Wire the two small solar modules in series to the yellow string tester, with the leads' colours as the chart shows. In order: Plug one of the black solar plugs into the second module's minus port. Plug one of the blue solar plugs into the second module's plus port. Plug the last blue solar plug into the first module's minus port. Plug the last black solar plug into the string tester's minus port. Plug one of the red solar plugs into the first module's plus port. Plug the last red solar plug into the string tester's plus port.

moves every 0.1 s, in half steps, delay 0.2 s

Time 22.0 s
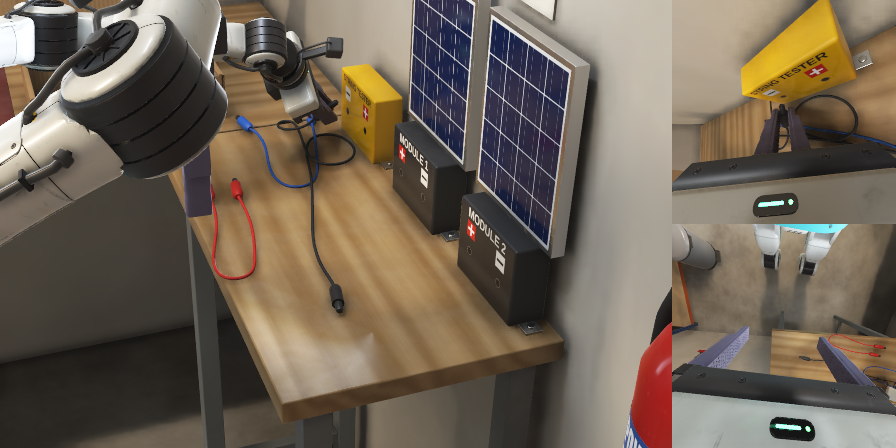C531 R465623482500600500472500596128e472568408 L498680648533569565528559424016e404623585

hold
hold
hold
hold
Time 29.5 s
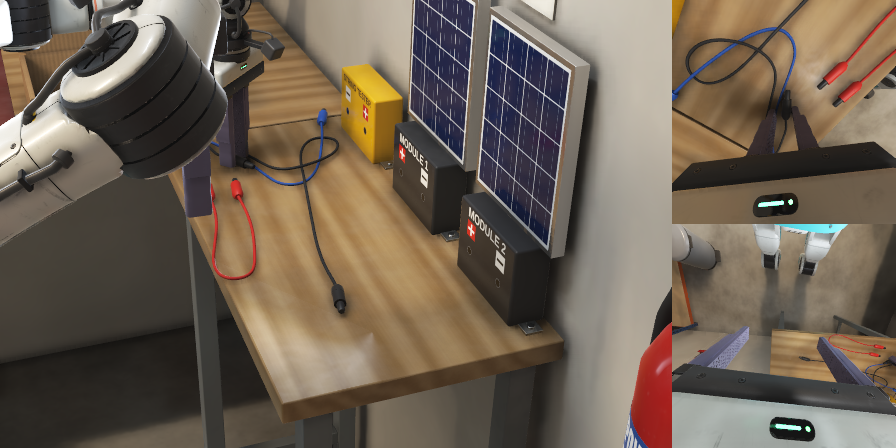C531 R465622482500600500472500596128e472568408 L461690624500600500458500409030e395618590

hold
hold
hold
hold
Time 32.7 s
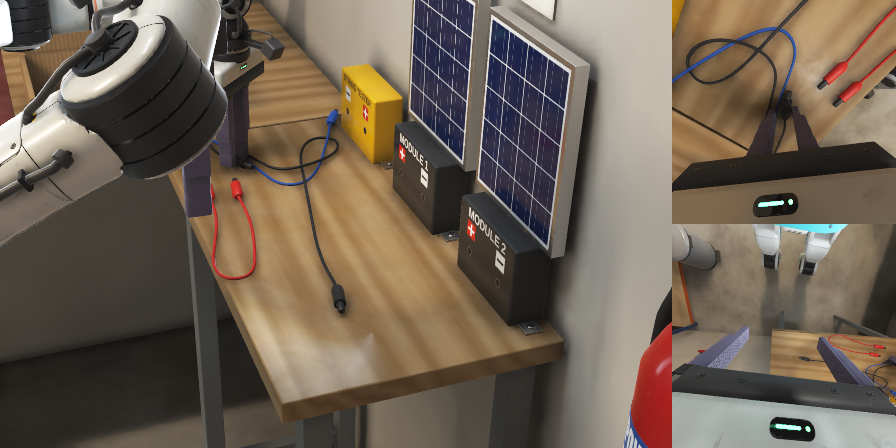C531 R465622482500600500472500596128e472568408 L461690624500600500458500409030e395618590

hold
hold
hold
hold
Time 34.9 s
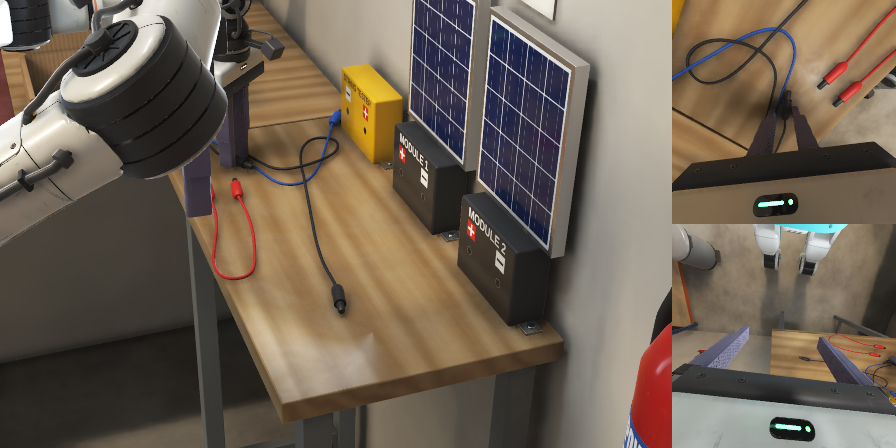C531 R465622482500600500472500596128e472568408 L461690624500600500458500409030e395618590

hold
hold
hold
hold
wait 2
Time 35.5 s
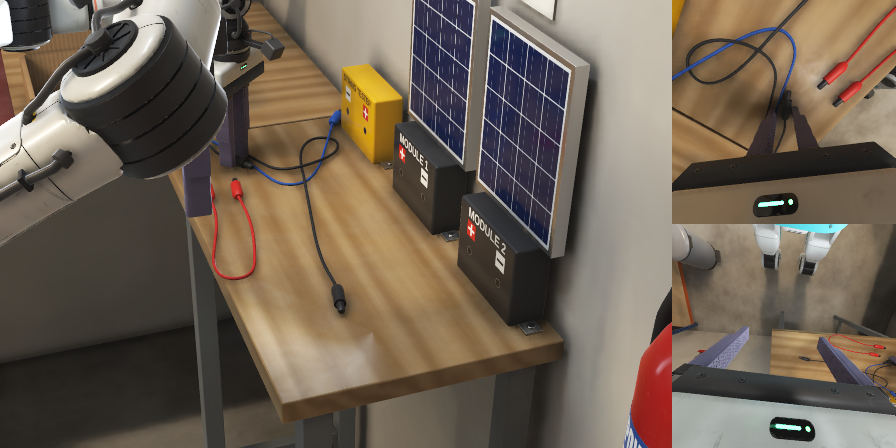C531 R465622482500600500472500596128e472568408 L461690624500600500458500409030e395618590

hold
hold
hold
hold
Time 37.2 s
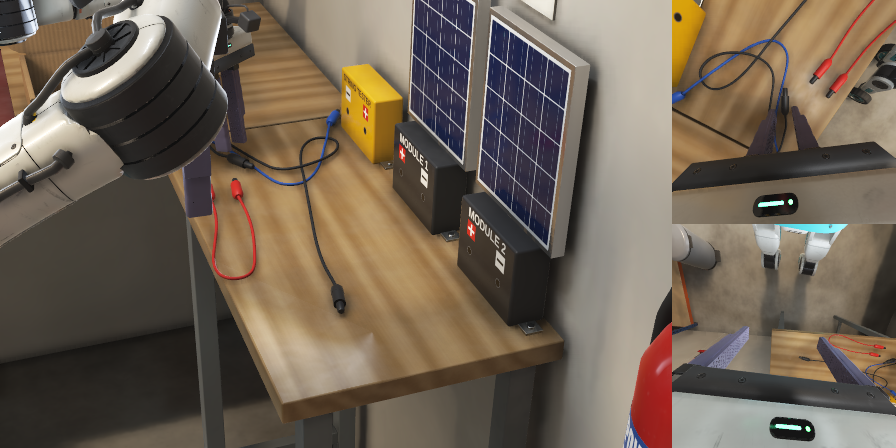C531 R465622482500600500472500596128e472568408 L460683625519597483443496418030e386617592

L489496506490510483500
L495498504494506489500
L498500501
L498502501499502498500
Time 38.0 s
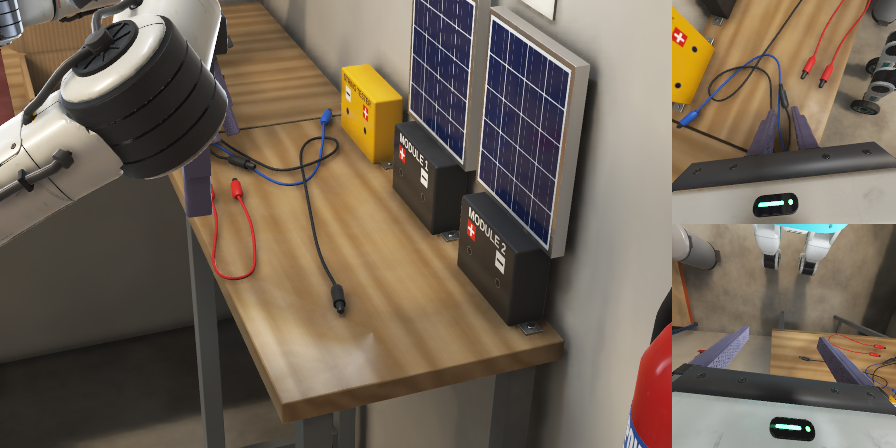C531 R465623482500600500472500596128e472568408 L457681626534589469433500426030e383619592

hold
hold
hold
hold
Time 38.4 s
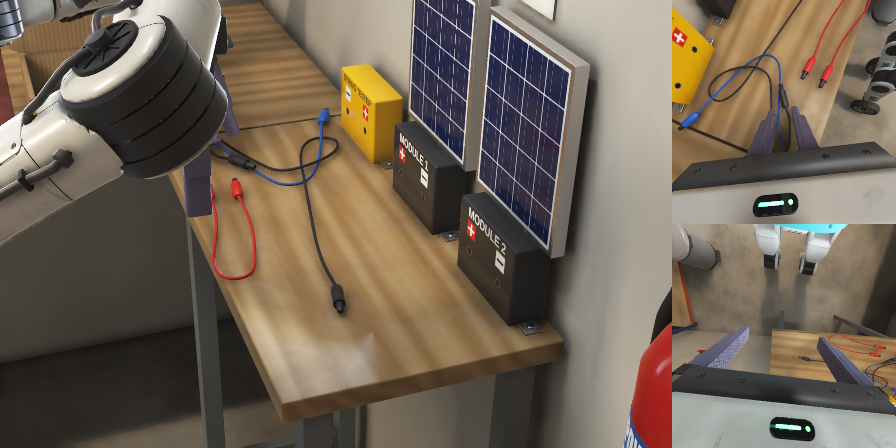C531 R465623482500600500472500596128e472568408 L457681626534589469433500426030e383619592

hold
hold
hold
hold
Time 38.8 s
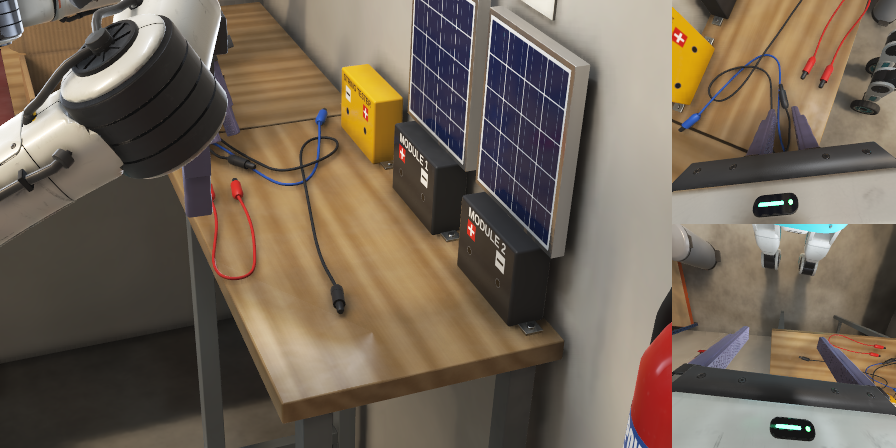C531 R465623482500600500472500596128e472568408 L457681626534589469433500426030e383619592

hold
hold
hold
hold
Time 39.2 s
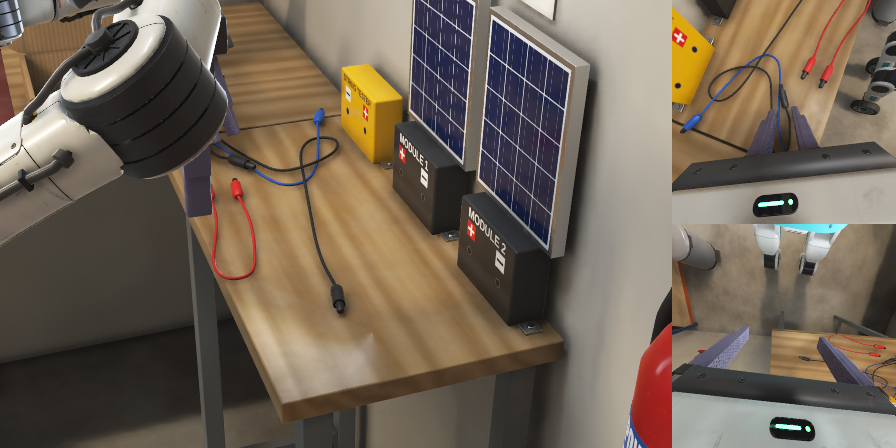C531 R465623482500600500472500596128e472568408 L457681626534589469433500426030e383619592

hold
hold
hold
hold
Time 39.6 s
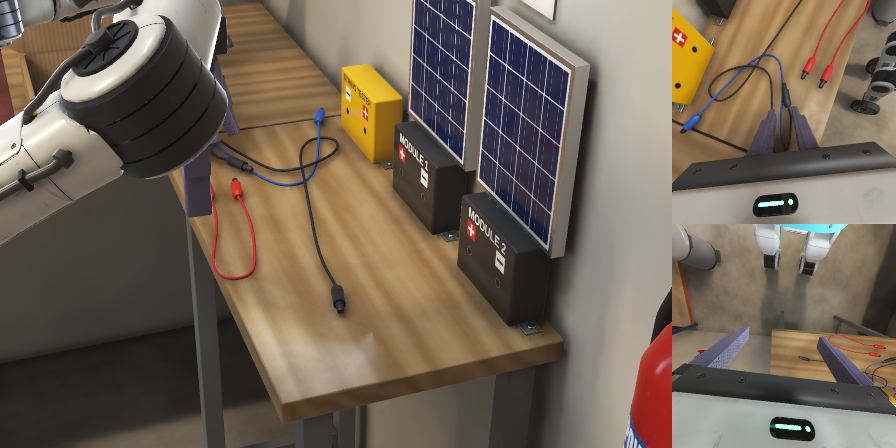C531 R465623482500600500472500596128e472568408 L457681626534589469433500426030e383619592

hold
hold
hold
hold
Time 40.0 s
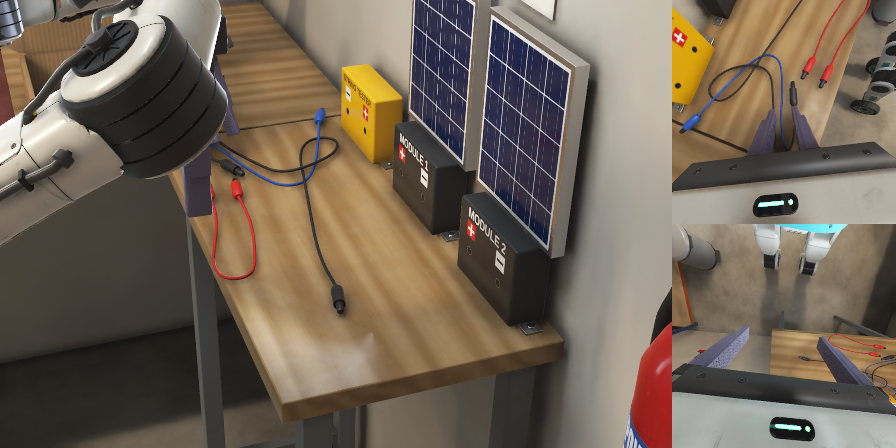C531 R465623482500600500472500596128e472568408 L457681626534589469433500426030e383619592

hold
hold
hold
hold
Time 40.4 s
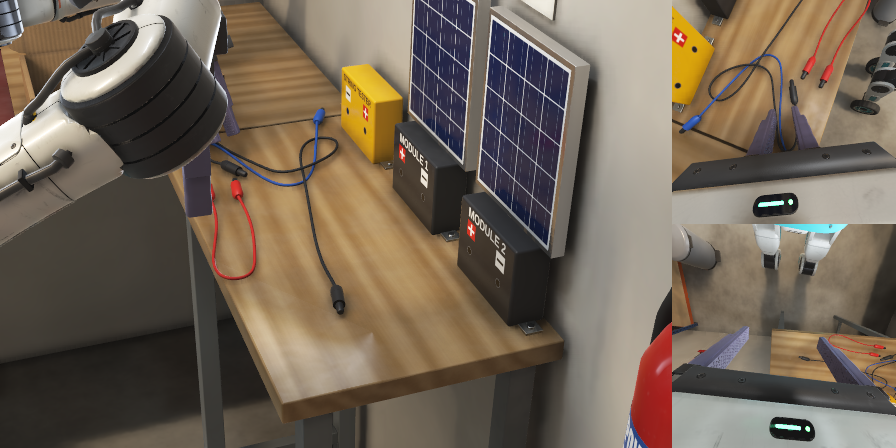C531 R465623482500600500472500596128e472568408 L457681626534589469433500426030e383619592

hold
hold
hold
hold
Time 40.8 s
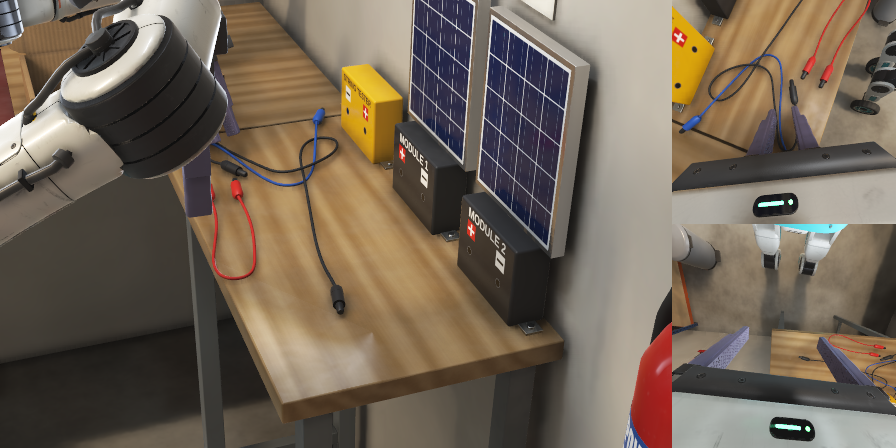C531 R465623482500600500472500596128e472568408 L457681626534589469433500426030e383619592

hold
hold
hold
hold
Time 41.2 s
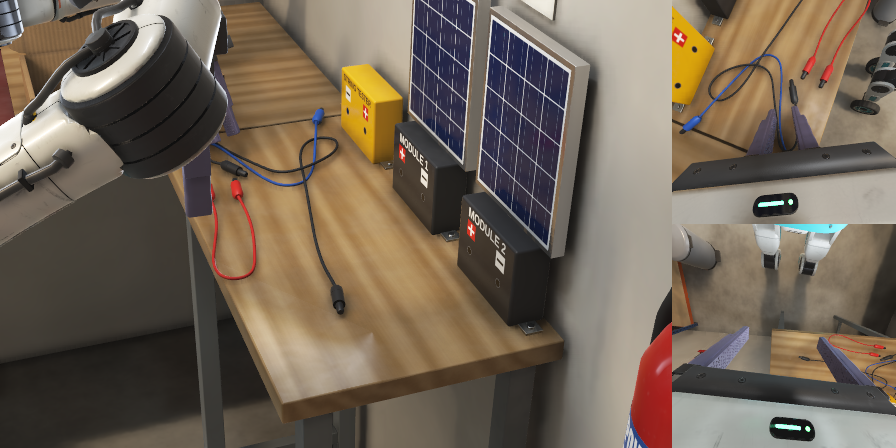C531 R465623482500600500472500596128e472568408 L457681626534589469433500426030e383619592

hold
hold
hold
hold
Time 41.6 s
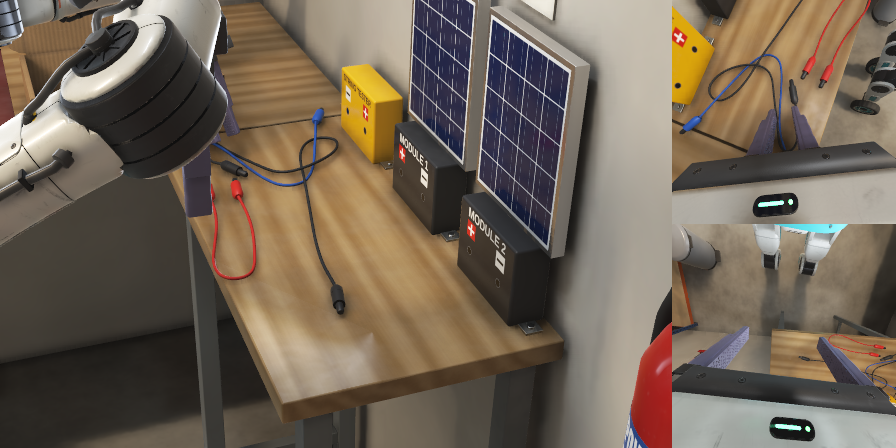C531 R465623482500600500472500596128e472568408 L457681626534589469433500426030e383619592

hold
hold
hold
hold
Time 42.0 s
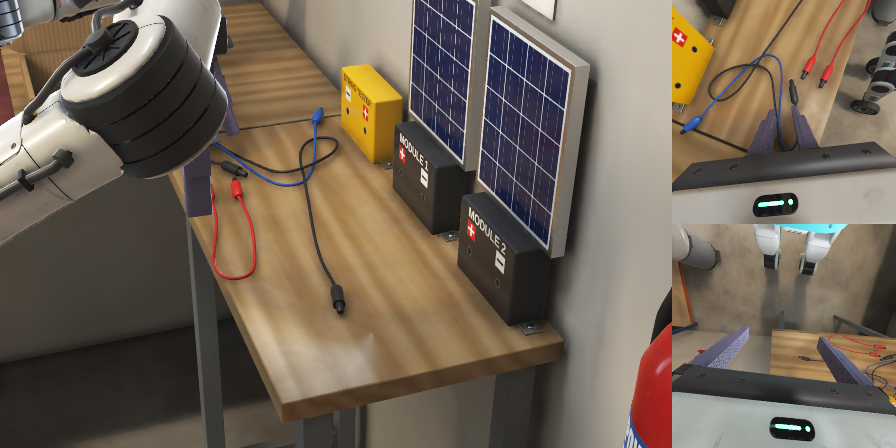C531 R465623482500600500472500596128e472568408 L457681626534589469433500426030e383619592

hold
hold
hold
hold
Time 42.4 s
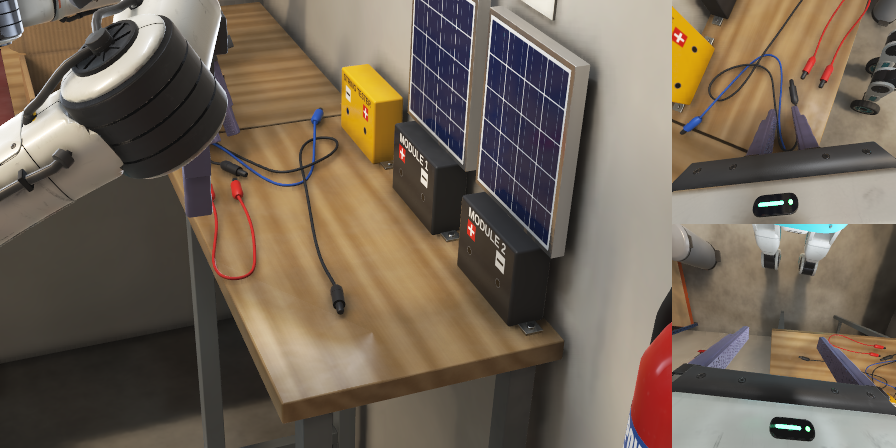C531 R465623482500600500472500596128e472568408 L457681626534589469433500426030e383619592

hold
hold
hold
hold
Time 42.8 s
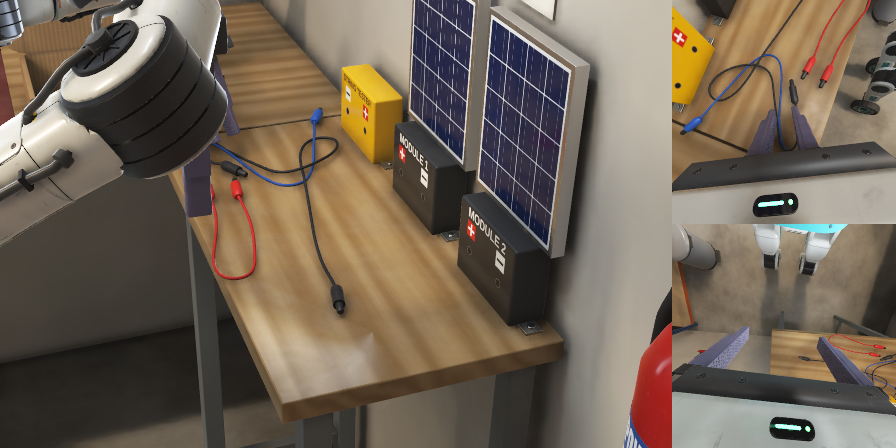C531 R465623482500600500472500596128e472568408 L457681626534589469433500426030e383619592

hold
hold
hold
hold
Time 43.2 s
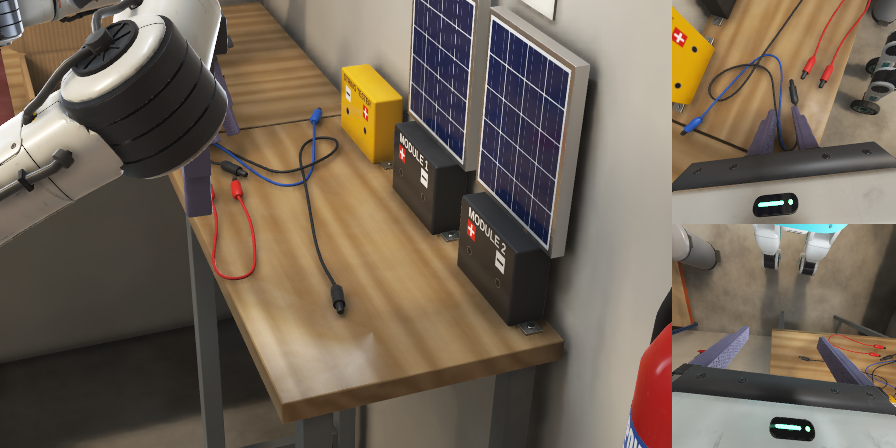C531 R465623482500600500472500596128e472568408 L457681626534589469433500426030e383619592

hold
hold
hold
hold
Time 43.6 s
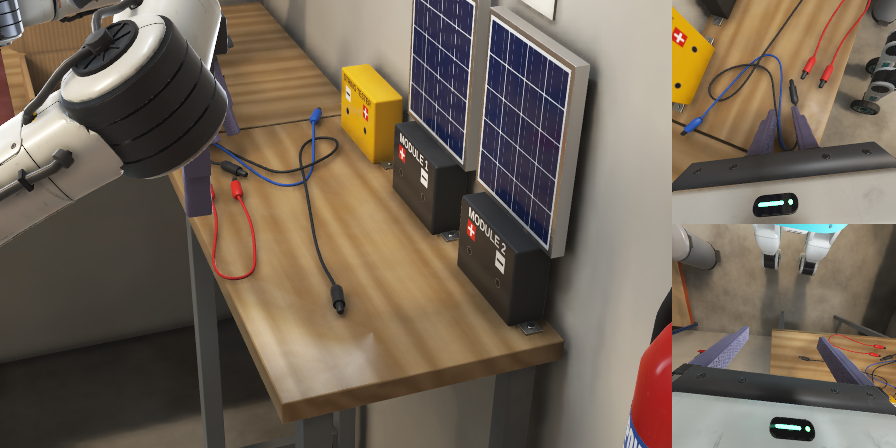C531 R465623482500600500472500596128e472568408 L457681626534589469433500426030e383619592

hold
hold
hold
hold
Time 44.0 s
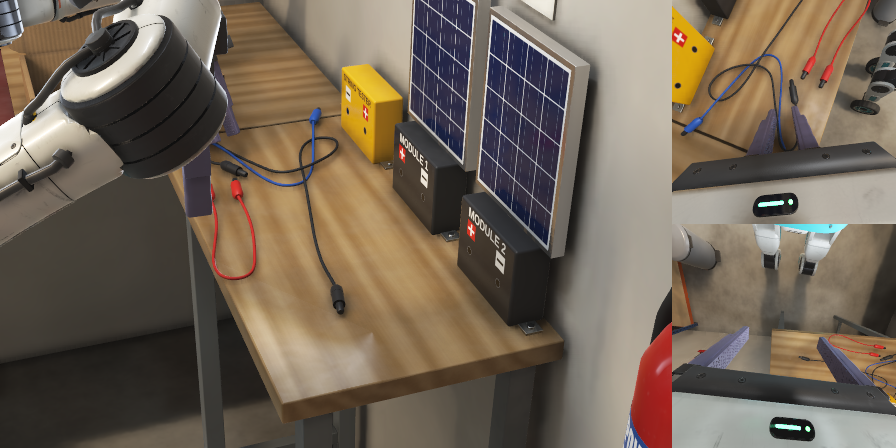C531 R465623482500600500472500596128e472568408 L457681626534589469433500426030e383619592

hold
hold
hold
hold
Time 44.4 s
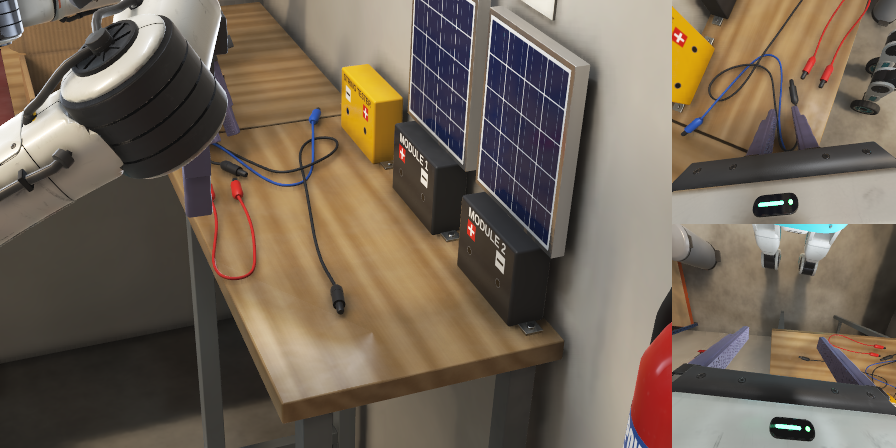C531 R465623482500600500472500596128e472568408 L457681626534589469433500426030e383619592

hold
hold
hold
hold
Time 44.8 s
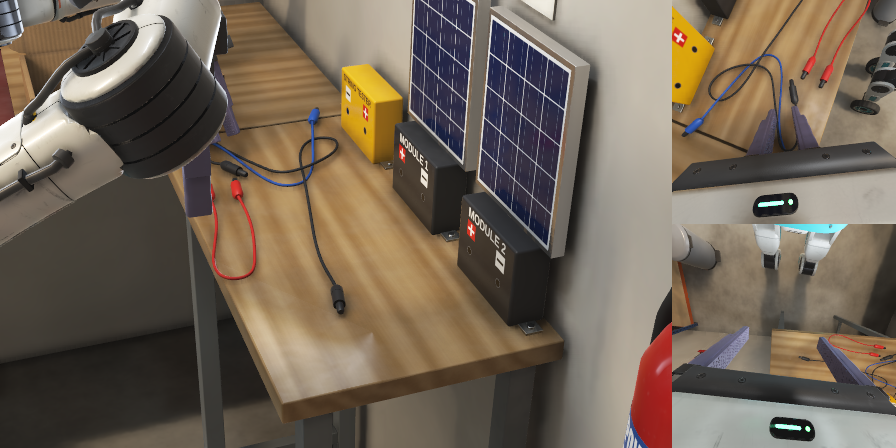C531 R465623482500600500472500596128e472568408 L457681626534589469433500426030e383619592

hold
hold
hold
hold
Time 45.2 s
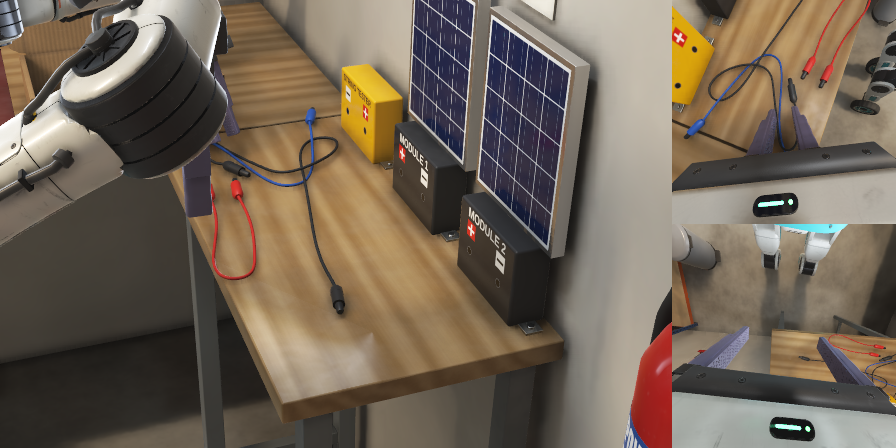C531 R465623482500600500472500596128e472568408 L457681626534589469433500426030e383619592

hold
hold
hold
hold
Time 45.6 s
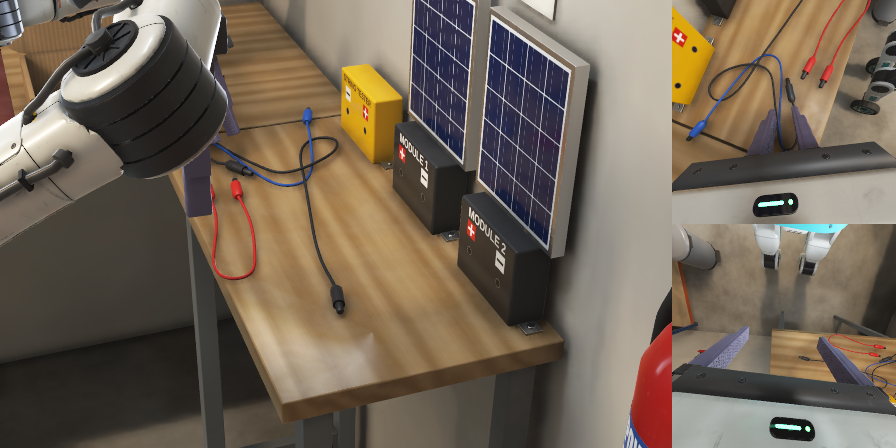C531 R465623482500600500472500596128e472568408 L457681626534589469433500426030e383619592

hold
hold
hold
hold
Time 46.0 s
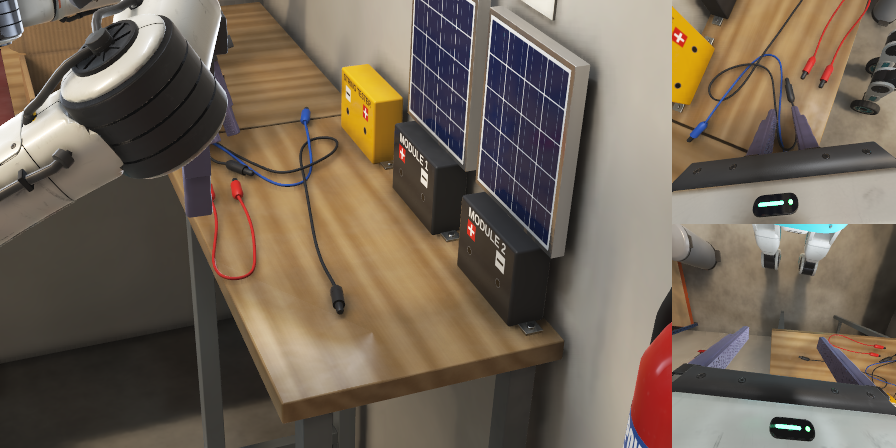C531 R465623482500600500472500596128e472568408 L457681626534589469433500426030e383619592

hold
hold
hold
hold
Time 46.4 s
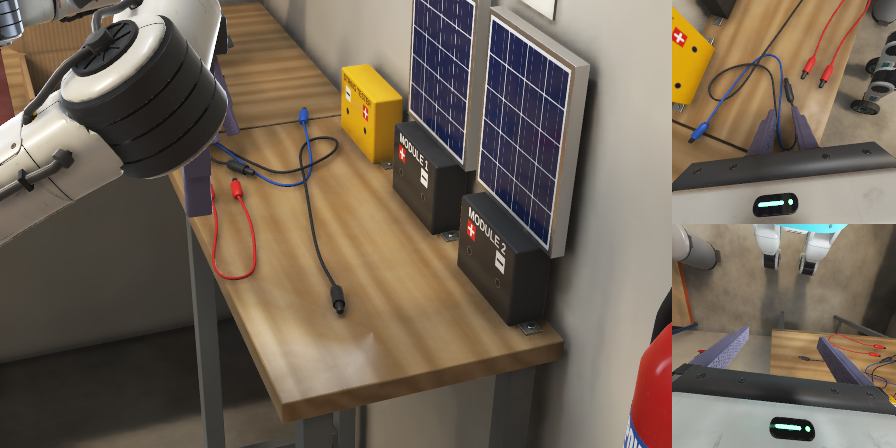C531 R465623482500600500472500596128e472568408 L457681626534589469433500426030e383619592

hold
hold
hold
hold
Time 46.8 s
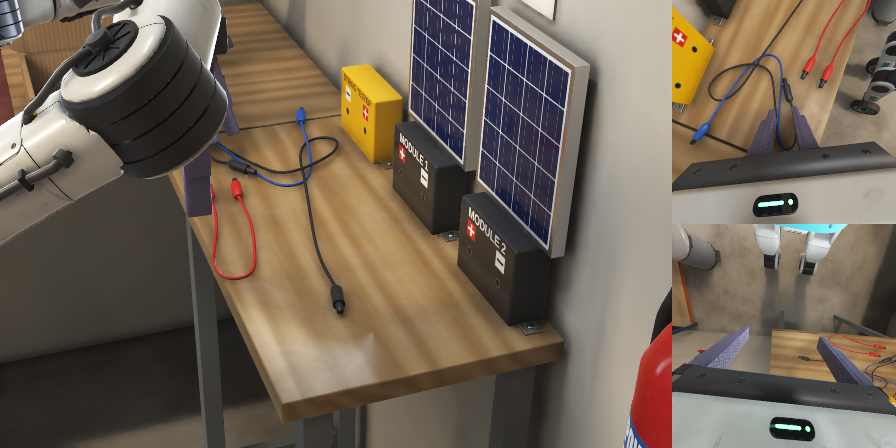C531 R465623482500600500472500596128e472568408 L457681626534589469433500426030e383619592

hold
hold
hold
hold
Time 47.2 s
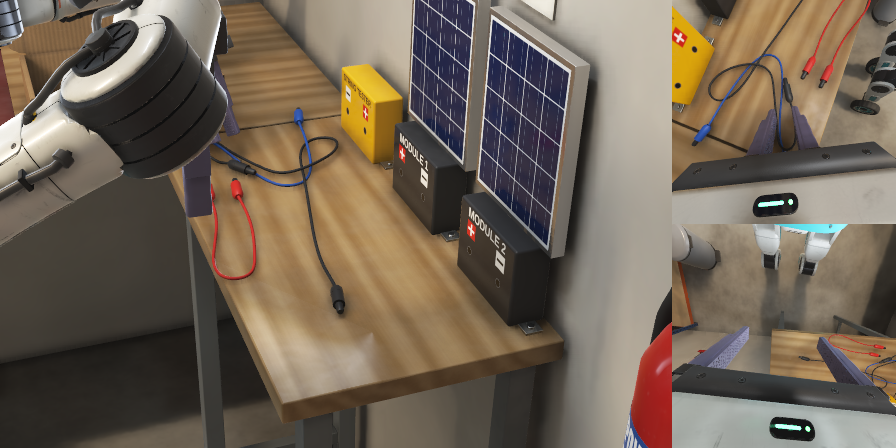C531 R465623482500600500472500596128e472568408 L457681626534589469433500426030e383619592

hold
hold
hold
hold
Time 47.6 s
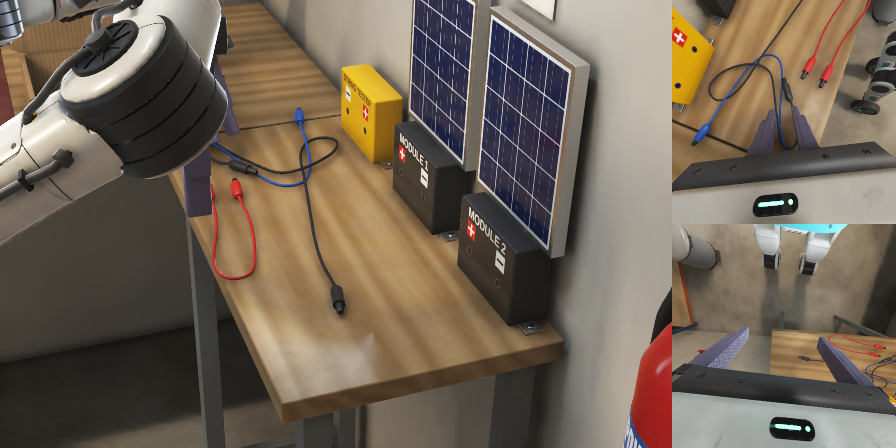C531 R465623482500600500472500596128e472568408 L457681626534589469433500426030e383619592

hold
hold
hold
L514478482500496500500
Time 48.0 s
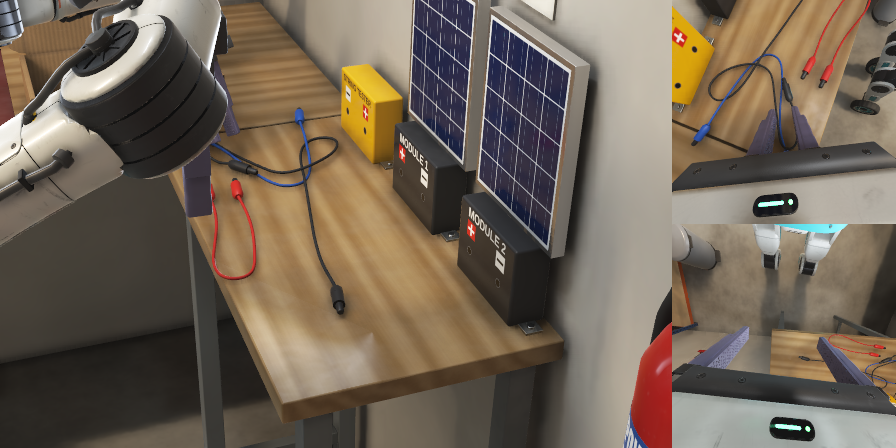C531 R465623482500600500472500596128e472568408 L457681626534589469433500426030e383619592

L530460463500492500500
L538468451501490502500
L543488448501490502500
L545504446500490500500
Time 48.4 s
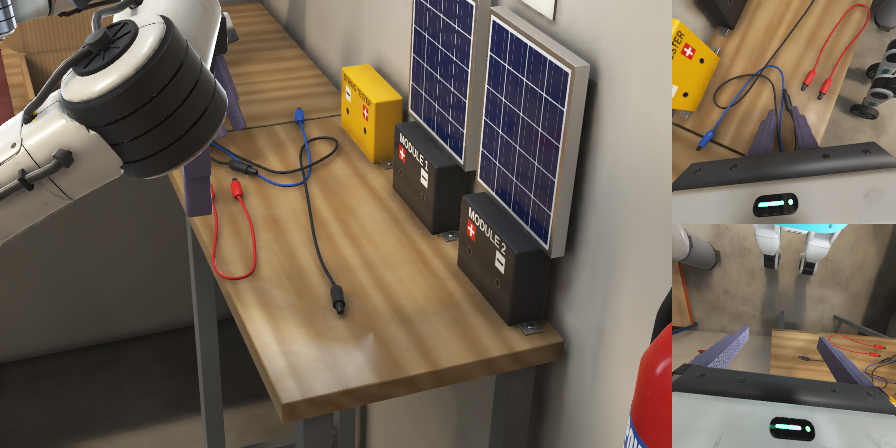C531 R465622482500600500472500596128e472568408 L461676621535589471436500423030e381617593

L541516452500490500500
L526540471500490500500
L509560488497492500500
L502556499
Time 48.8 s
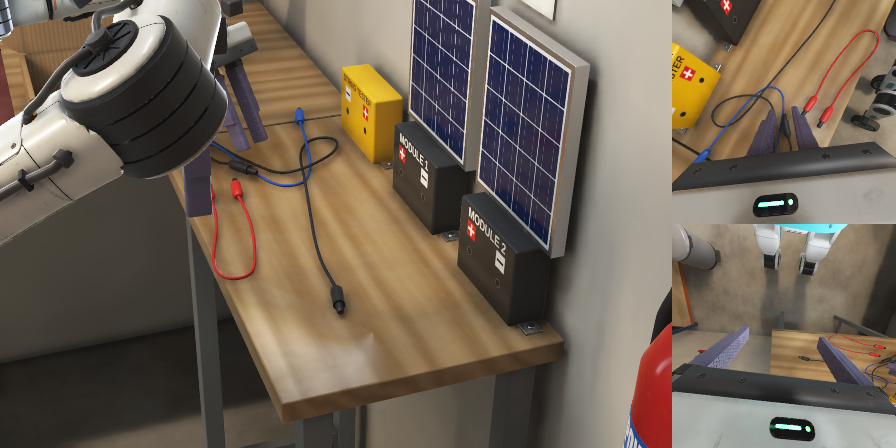C531 R465622482500600500472500596128e472568408 L471680610536590475443500418030e380619593

L498540501500498500500
L492520506
L485508514
L482500516
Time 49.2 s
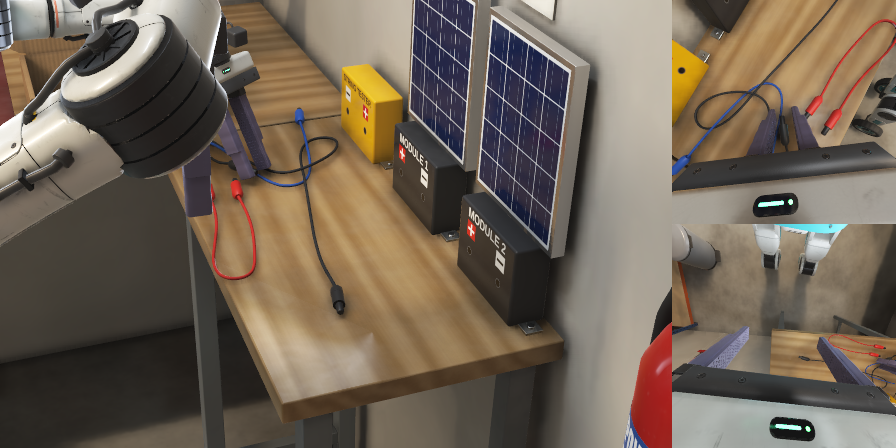C531 R465623482500600500472500596128e472568408 L470689610537590475445499417030e380621592

L482500516
L482498516
L481500514
L481500514
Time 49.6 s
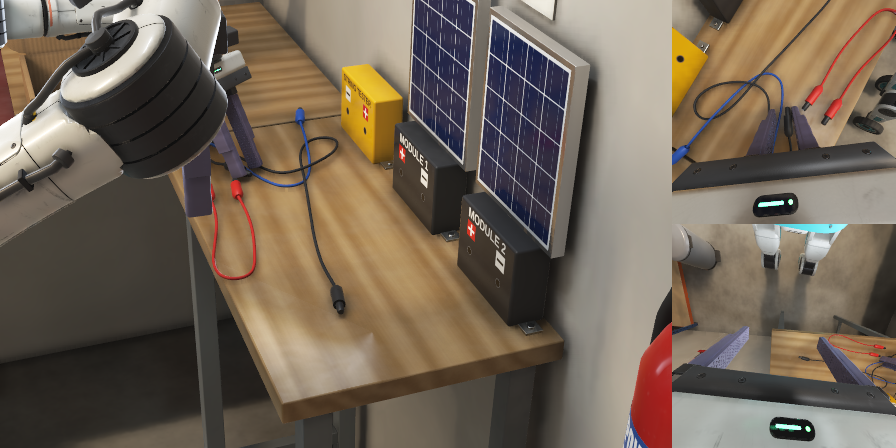C531 R465623482500600500472500596128e472568408 L467689614537590475445500417030e378621592

L484500515
L490500510
hold
hold
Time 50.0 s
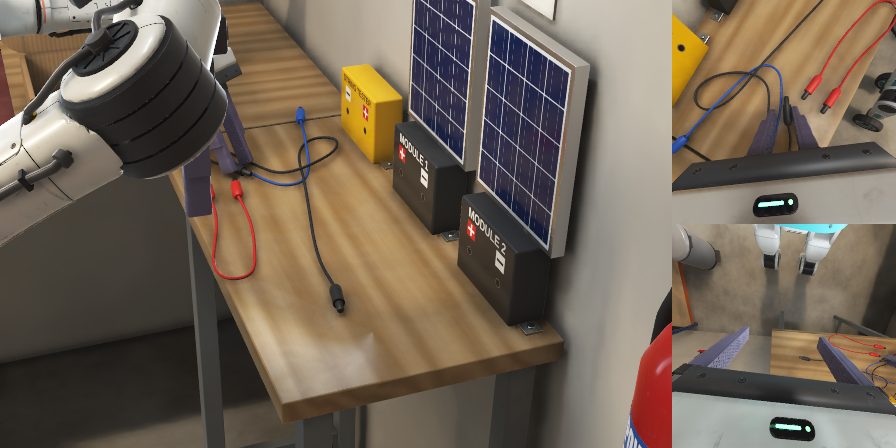C531 R465623482500600500472500596128e472568408 L463689617537590475445500417030e376620593

L500500500500500500470
hold
hold
hold
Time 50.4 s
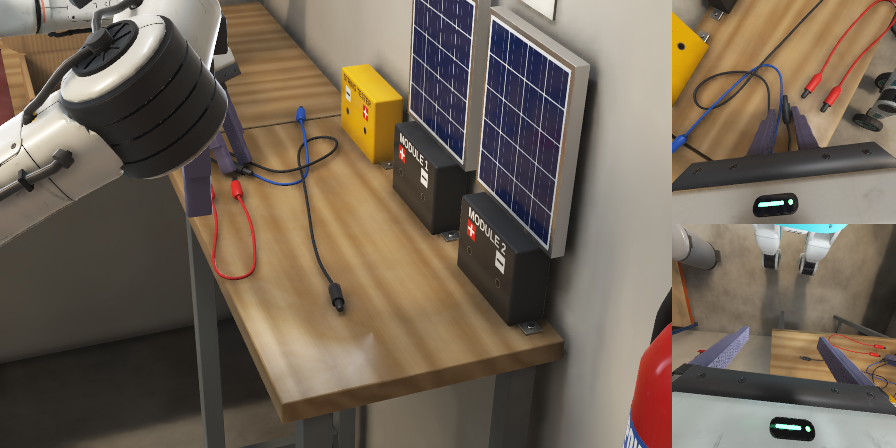C531 R465623482500600500472500596128e472568408 L463689617537590475445500417030e376620593

hold
hold
hold
hold
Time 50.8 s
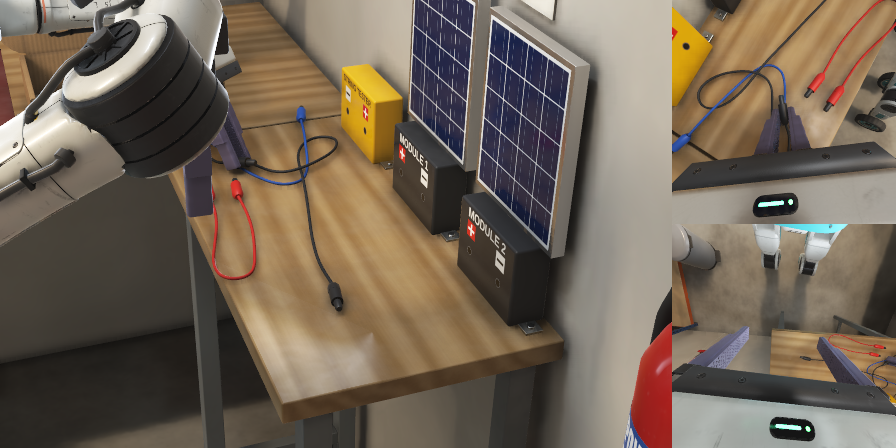C531 R466623482500600500472500596128e472568408 L464689618538589476445501417016e376620593

hold
hold
hold
hold
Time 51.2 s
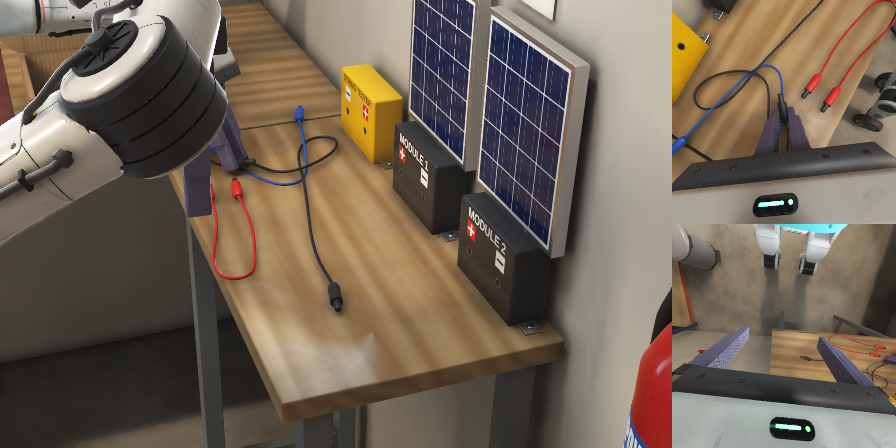C531 R465623482500600500472500596128e472568408 L463689617537590475444499417016e376620593

hold
hold
hold
hold
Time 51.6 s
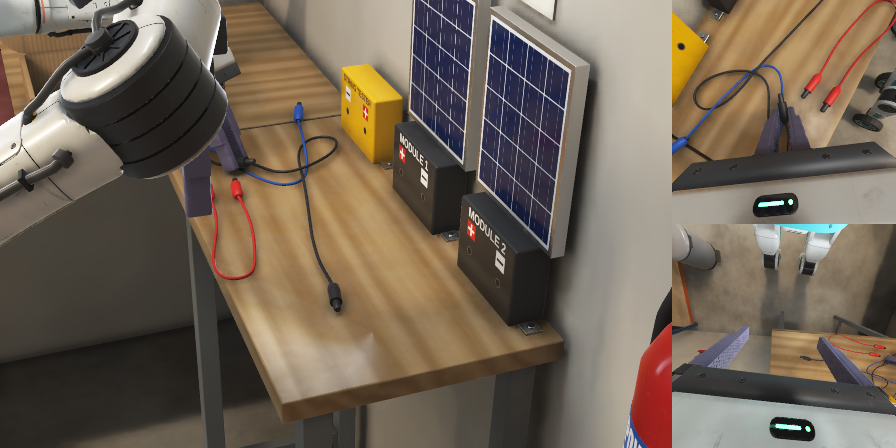C531 R465623482500600500472500596128e472568408 L463689617537590475445500417016e376620593

hold
L500500500
hold
hold
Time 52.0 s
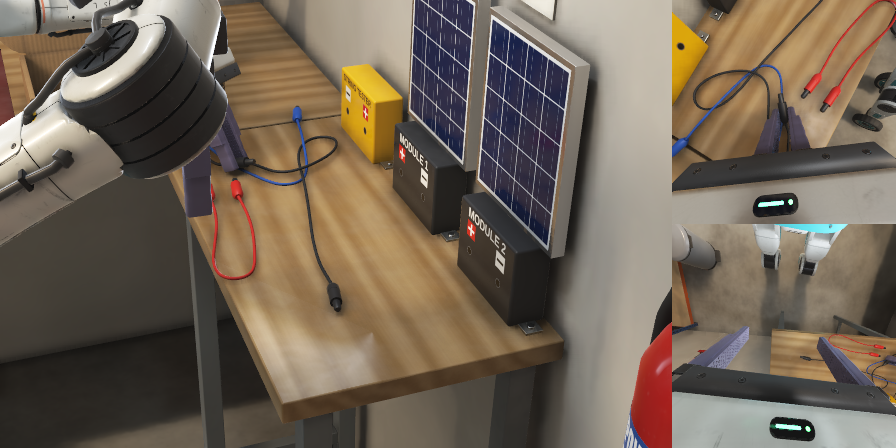C531 R465622482500600500472500596128e472568408 L463689617537590475444499417016e376620593

hold
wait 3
L500496500
L500476500
L502450499500498500500
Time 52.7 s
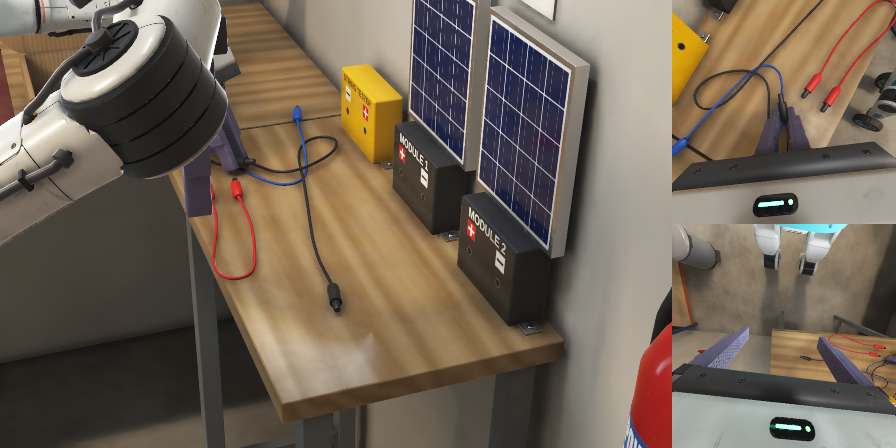C531 R465623482500600500472500596128e472568408 L463689617537590475445500417016e376620593

L506422495497494500500
L514404489496490501500
L521398484494486502500
L529400478494484502500
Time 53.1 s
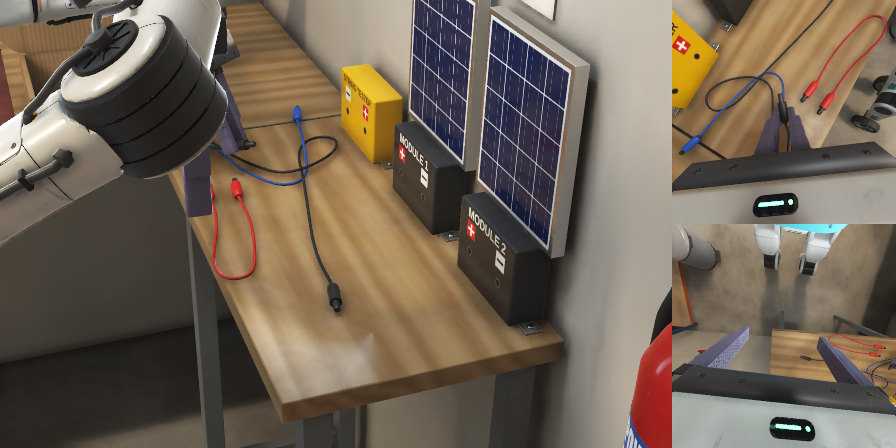C531 R465622482500600500472500596128e472568408 L464679616538589475446499416016e375617593

L537404472493484500500e526474501
L544410465493484500500
L548424451493482500500
L555444436493482500500
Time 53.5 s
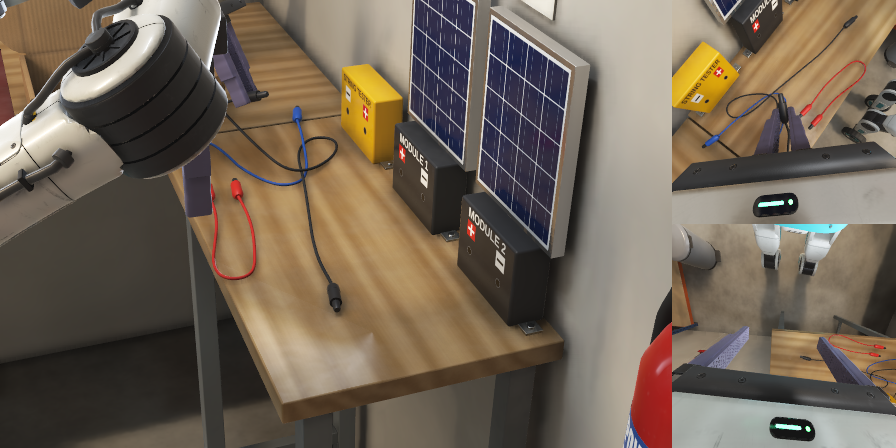C531 R465623482500600500472500596128e472568408 L471655611540588476458494409016e380611593

L557466422493480500500
L558486414491480502500
L555504411491480502500
L554516409490480500500
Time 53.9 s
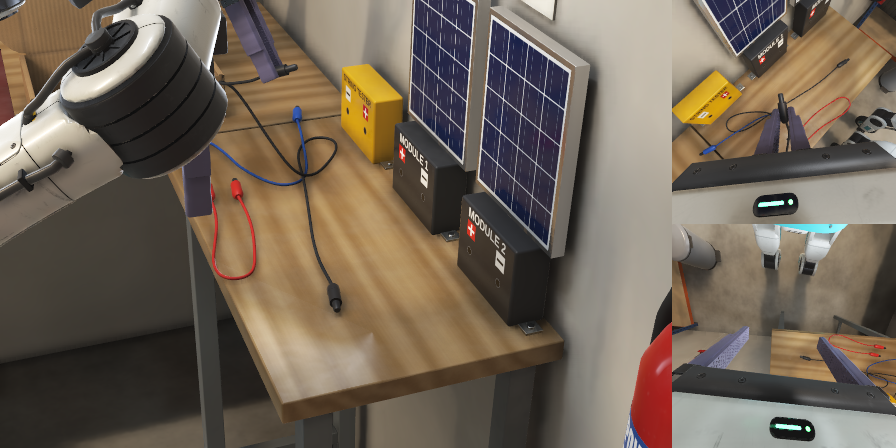C531 R465623482500600500472500596128e472568408 L483644596543588477472489405016e387610592

L553522410490478500500
L553522410488478501500
L551524409488478501500
L550526410490480500500
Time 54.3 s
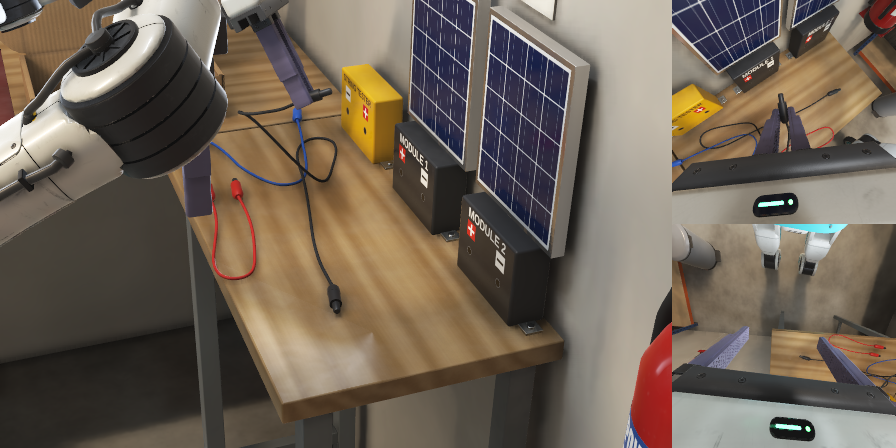C531 R465622482500600500472500596128e472568408 L495647577545586478487482402016e394613590

L549532413490480500500
L548536414490478500500
L547538412490480500500
L545540414490480500500
